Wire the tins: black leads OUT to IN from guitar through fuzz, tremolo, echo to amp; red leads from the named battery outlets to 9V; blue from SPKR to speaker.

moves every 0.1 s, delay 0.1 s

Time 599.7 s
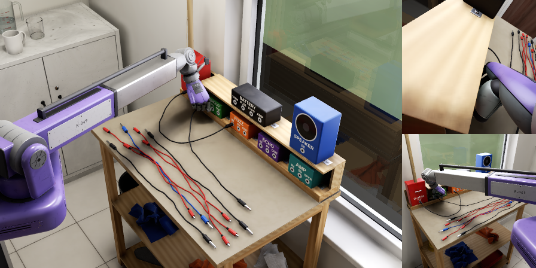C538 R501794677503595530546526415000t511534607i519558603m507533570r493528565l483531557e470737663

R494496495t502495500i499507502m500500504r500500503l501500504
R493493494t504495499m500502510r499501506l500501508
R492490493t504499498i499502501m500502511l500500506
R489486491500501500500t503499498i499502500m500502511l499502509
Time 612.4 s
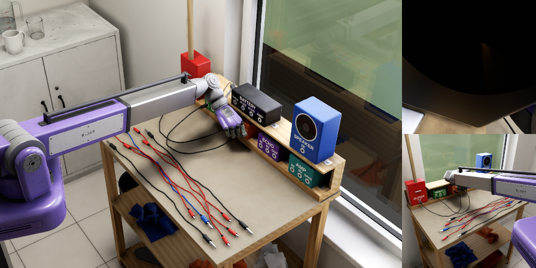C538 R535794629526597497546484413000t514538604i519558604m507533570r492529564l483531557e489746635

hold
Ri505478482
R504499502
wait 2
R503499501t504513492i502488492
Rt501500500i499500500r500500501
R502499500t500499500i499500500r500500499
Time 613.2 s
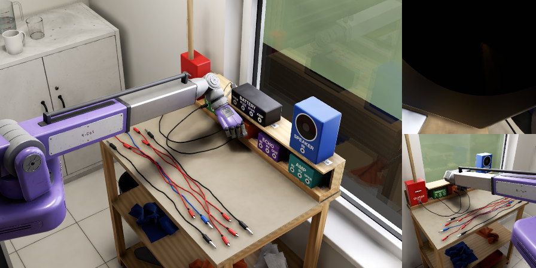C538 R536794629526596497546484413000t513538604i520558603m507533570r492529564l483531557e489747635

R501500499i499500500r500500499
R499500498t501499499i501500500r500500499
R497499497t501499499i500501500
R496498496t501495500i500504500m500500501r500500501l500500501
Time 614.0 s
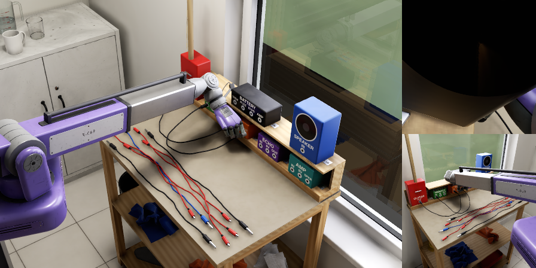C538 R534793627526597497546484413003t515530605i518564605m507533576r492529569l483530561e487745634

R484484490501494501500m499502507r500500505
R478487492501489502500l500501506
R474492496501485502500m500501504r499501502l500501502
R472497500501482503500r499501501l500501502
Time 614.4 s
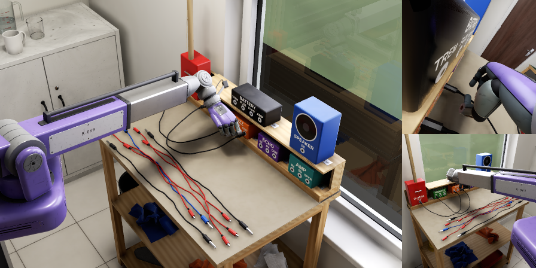C538 R528788624525597500553486417006t517529604i518566605m506536584r492530576l482532568e480740628

R472500502501481503500r500501501l500501502
R472501503501481503500r500501501
R471501504501481503500
R471501504500481504500
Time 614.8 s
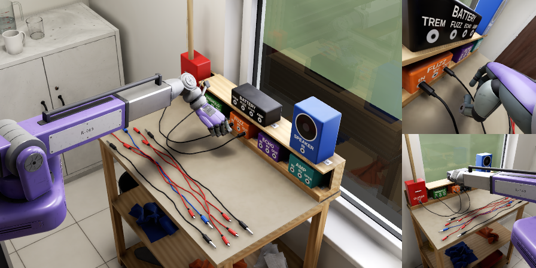C538 R516788625520598506574489433007t517529604i518566605m506536586r492531578l482532570e466739619

R472501504500481504500
R472502504500482504500
R472502504500482503500
R472502505500481503500
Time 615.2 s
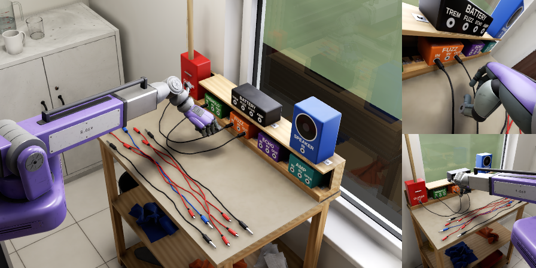C538 R504789628513599511589493455007t517529604i518566605m506536586r491532578l482533570e455738613

R472502505500481503500
R473502505499481504500
R473501505499481504500
R472501505499481503500
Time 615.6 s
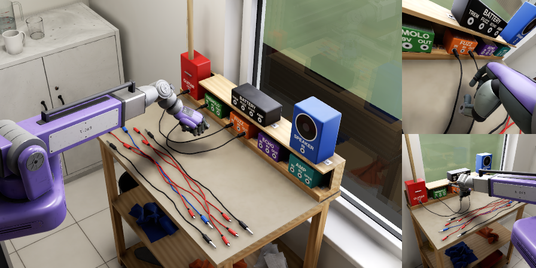C538 R493790630505599512598497480007t517529604i518566605m506536586r491532578l482533570e446737607

R471502505499481503500
R472502505498481503500
R473502505498481503500
R473502506498481503500
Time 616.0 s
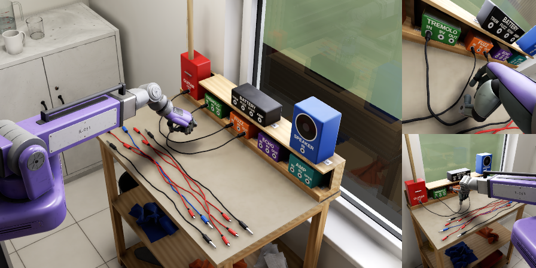C538 R481791633498600510600501508007t517529604i518566605m506536586r491532578l482533570e439737602

R473502506498481503500
R473502506498481503500
R474502506498481503500
R475502508498481502500
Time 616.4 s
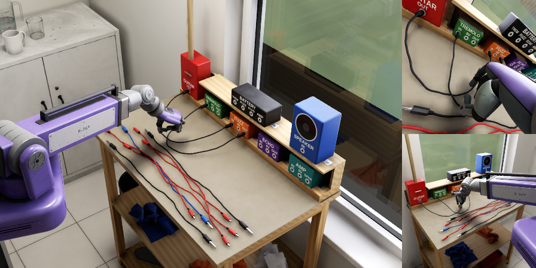C538 R469792635493600505594505534007t517529604i518566605m506536586r491532578l482533570e433737600

R476502510498481502500
R477504509498483502500
R480507507498485502500
R484510503498489501500
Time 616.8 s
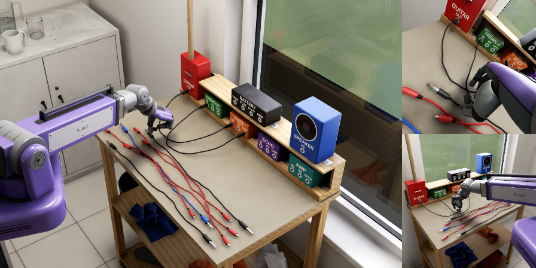C538 R459794639490600499582509557007t517529604i518566605m506536586r491532578l482533570e430737600

R488511500499493501500
R492507498
R497502498500499500500
hold
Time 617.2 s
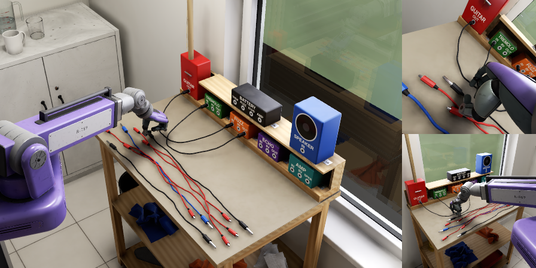C538 R454798640489599496575511566007t517529604i518566605m506536586r491532578l482533570e428740600

hold
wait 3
R501499499
hold
hold
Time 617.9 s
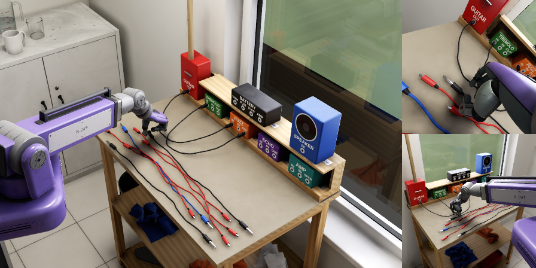C538 R454798640490599496575511566007t517529604i518566605m506536586r491532578l482533570e427740600

hold
R498503502500501500500
R496507504
R495510505500501500500
R496510504
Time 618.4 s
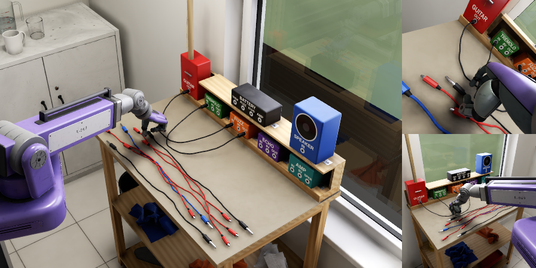C538 R453800641489599496575511565007t517529604i518566605m506536586r491532578l482533570e427741601

R497511503
R498511501
R499510500
R500508499
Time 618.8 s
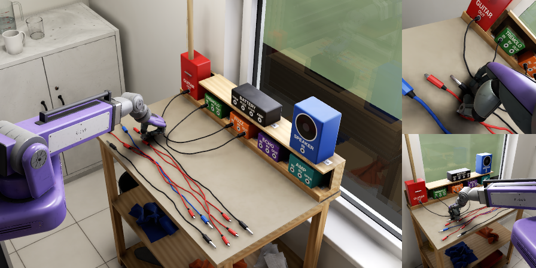C538 R452805642489599496575511565007t517529604i518566605m506536586r491532578l482533570e426745603

hold
Rt500504500i500497500
Rt500505500i501495499
R500504499
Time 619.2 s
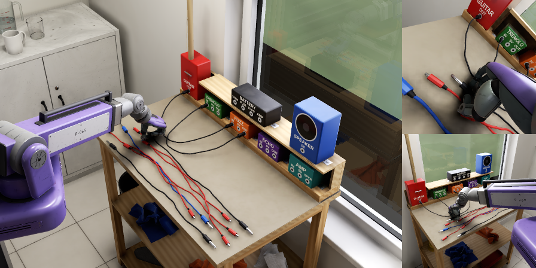C538 R452805642489599495575512565006t517529604i518564605m506536587r491532578l482533570e426746603

Ri501495499
Ri500495499
Rt500503500i500496499
Rt499500500i500499500
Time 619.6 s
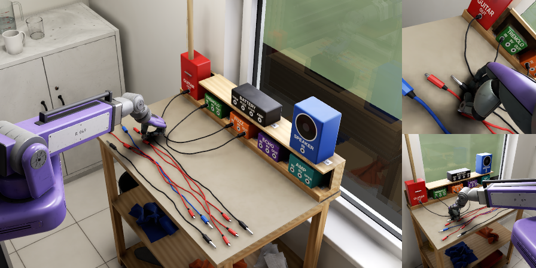C538 R452805642488599495575512565000t518533604i519559604m506536587r491532578l482533570e427746603

Rt500501499i500498499m500499499r500499498l501500499
Rt500502498i501497498m500498496r500499496l501499496
Rl502499496
Rt500503499i501495498m500498496r500499496l502499496
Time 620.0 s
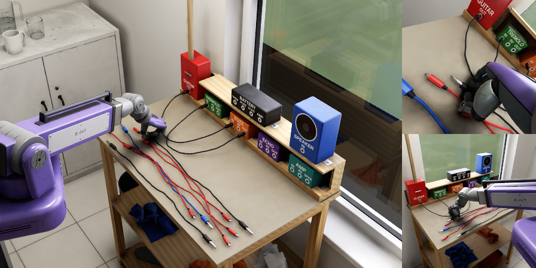C538 R452805642489599495575512565000t518534603i519558604m506535584r491531576l482532568e426746603

Rm500498496r500499496l501499496
Rm500498496r500499496l501499496
Rm500499496r500499496l501499496
R500503499m500499496r500499496l501500497
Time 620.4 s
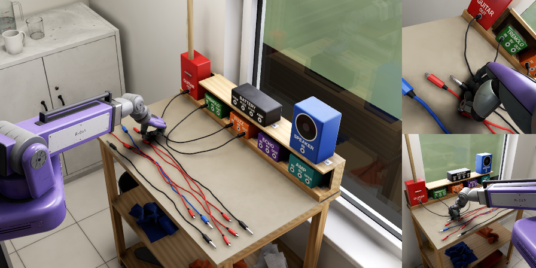C538 R452805642489599495575511565000t519535604i519558604m506533580r492530572l483531563e426746603

hold
Rm500500496r500499496l500501498
hold
hold
R500501499t500508495i502490494r500501498l500500502
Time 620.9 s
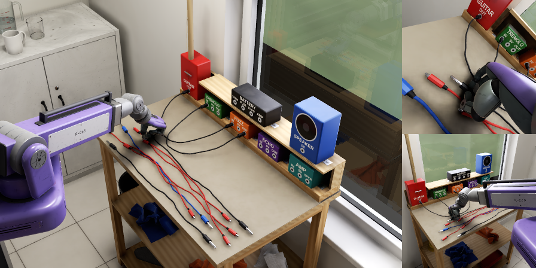C538 R452805642489599496575511565000t518535604i519558604m506533575r492528568l483531559e426746603

R500499499t501516490i504483488
R500495499t502523484i505478481m500500499r500501498l501500501
R501491498t502523483i504479483m500500498r500500497l501500499
R503485496501502500500i505480484m500500497r500500496l501500498
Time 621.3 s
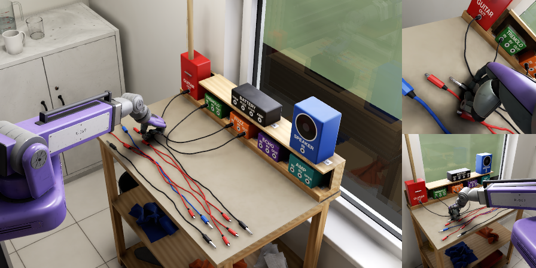C538 R452804642489599496575511565000t518535605i519556602m506533574r492529567l483531560e426745603

R506481495501505500500t502520486i504483488m501500496r500500496l500500497
R509482495501510500500t501515490i503487492m501499496r500500496l500500497
R511486496501515500500t501512491i502489493
R513491498501518500500m500500499l501500500
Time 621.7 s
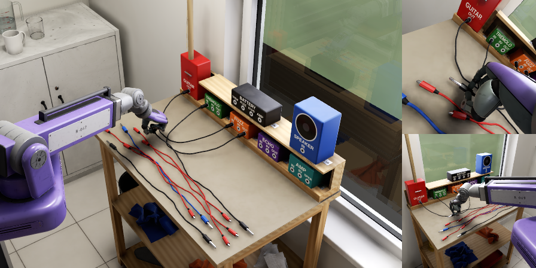C538 R455798641489599498581510557000t518536605i519557603m507532569r492529564l483531556e427740602

R515494501501519500500t501513490i503487492
R517496502501519500500t501512491i501488493
R517497502501519500500m500500501
R517497502501519499500
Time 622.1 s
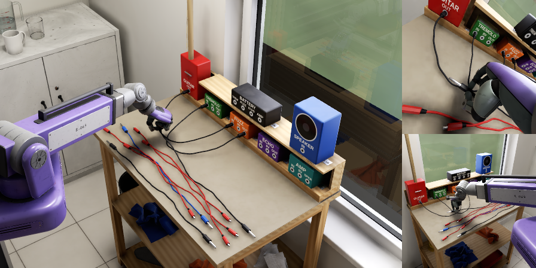C538 R461796642488599503594510533000t517536605i520557604m507532569r493529563l483531556e429739606

R517497502501519499500
R516497502501519500500
R516497502501519500500
R517496502501519499500
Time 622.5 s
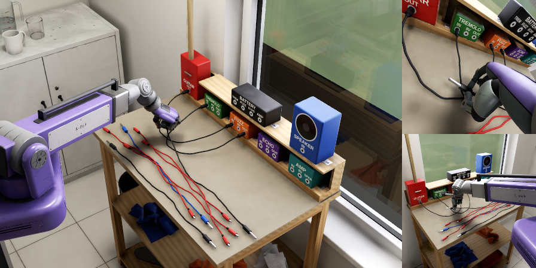C538 R468795643490599507599510507000t518536605i520557604m507532570r493529563l483531556e432738611

R517496502501519499500
R517497503501519499500
R517498503501519500500
R517498503500519499500
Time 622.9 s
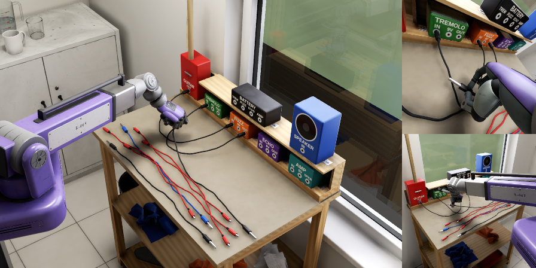C538 R475794645493599511598509480000t518536605i520557604m507532570r493529563l483531556e437738618

R517497503500519499500
R517497503501519499500
R518497503501519499500t502514489r499500500l500500501
R518497503501519499500t502512490i501489493
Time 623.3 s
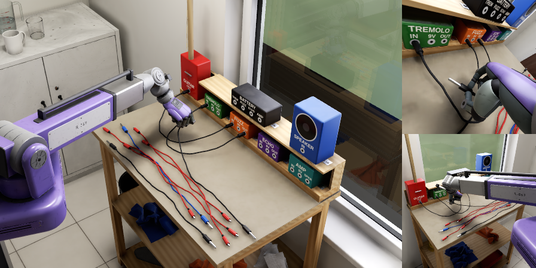C538 R482793646497599514589509455000t518536605i520557604m507532570r493529563l483531556e443738626

R517497503501519499500
R517497503501519499500l501500501
R517498504500519499500
R515500505500517499500
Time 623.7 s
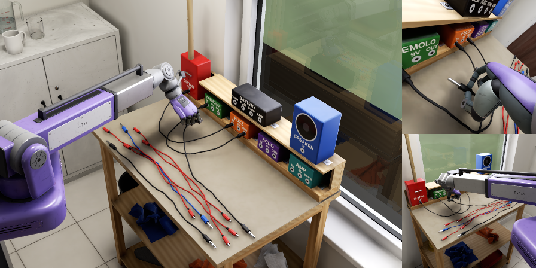C538 R490792648503599515573508433000t518536605i522557604m507532570r492529564l483531556e451737634

R513503506500515499500
R512505506500510499500
R511506506500506500500
R507503504500503500500
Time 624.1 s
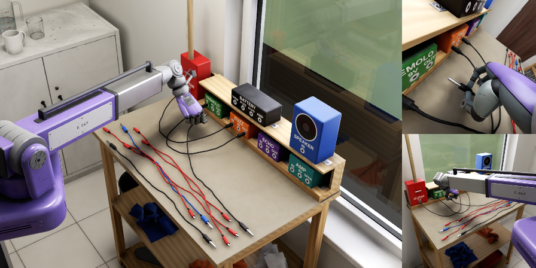C538 R496794651506599514560507420000t518536605i522557604m507532570r492529564l483531556e458739642

hold
R500499499
hold
hold
Rt502513490i499489494
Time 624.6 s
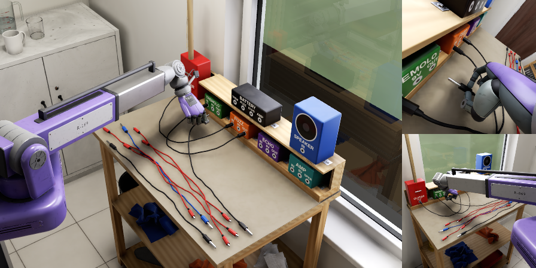C538 R497795652507599514558507419000t518536605i522557604m507532570r492529564l483531556e460740644

hold
R501499500501501500500
R504501502502503499500
R508503505502504499500
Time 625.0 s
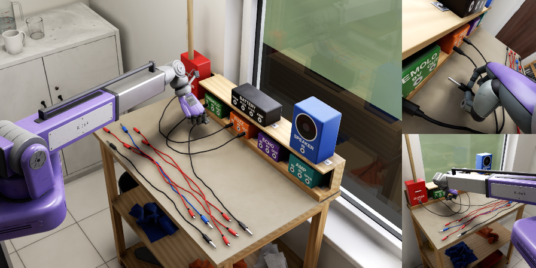C538 R497795652507599515558508419000t519536605i522557604m507532570r492529564l483531556e460740644

R511503507502504499500
R512502508502504499500
R510501507502503499500
R508500506
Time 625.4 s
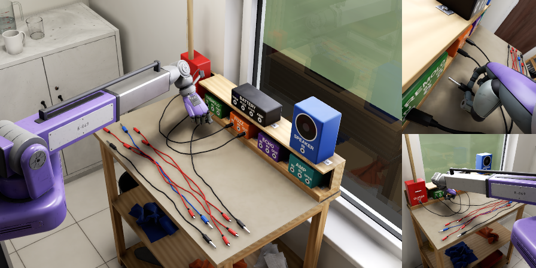C538 R502796655509598517553509416000t519536605i522557604m507532570r492529564l483531556e464741647

R506499504
R505499503
R505498503t503513489
R504498502
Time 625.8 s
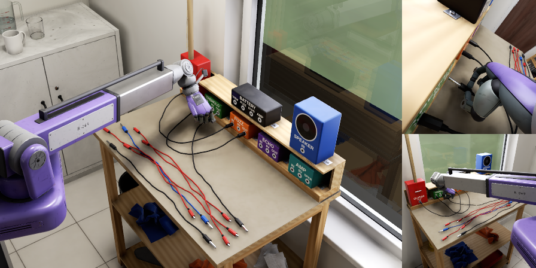C538 R504797657510598517552510415000t519536605i522557604m507532570r492529564l483531556e467742650

R502498501
hold
hold
hold
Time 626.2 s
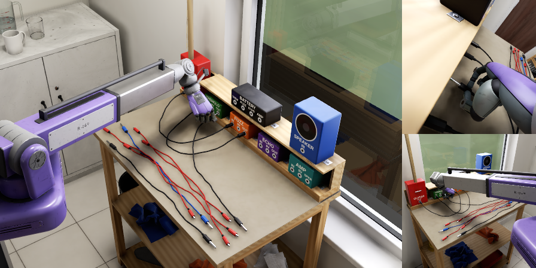C538 R505796658510598517553510416000t520536605i522557604m507532570r492529564l483531556e468741650

R503494500500501499500
R506491502500501498500
R508491504500500497500t502515488i500488493
R509495505501500497500t502517486i500485490
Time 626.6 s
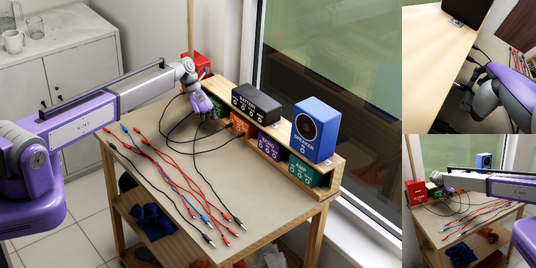C538 R507794659511598517552509415000t519536605i522557605m507532570r492529564l483531556e469740651

R509498505501502498500t503519485i502483488
R509500505501503499500t503521483i505480485
R510501505500504500500t503522481i505478482
R509501505500504500500t503524479i506476480
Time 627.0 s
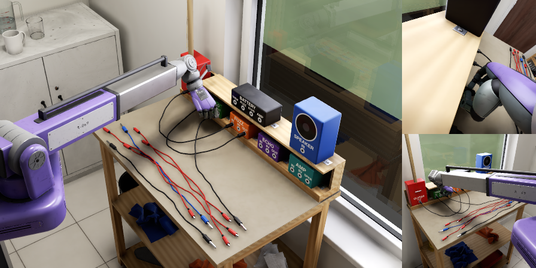C538 R510793661514597518551508414000t519537604i519559606m507532570r492529564l483531556e471740654

R508501504500503500500
R507501502500502500500
R506502501i506476479
R505502501
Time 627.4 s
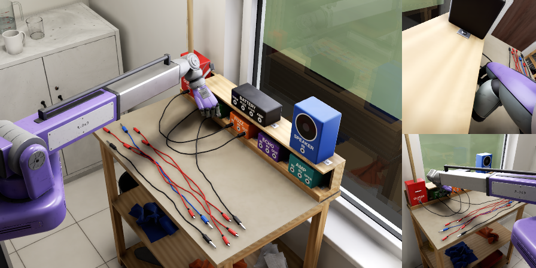C538 R512793663515598517548508412000t518537604i519559606m507532570r492529564l483531556e473740656

R505502501
hold
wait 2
R505502501t505525479i507475477
Rt505525478i507474476
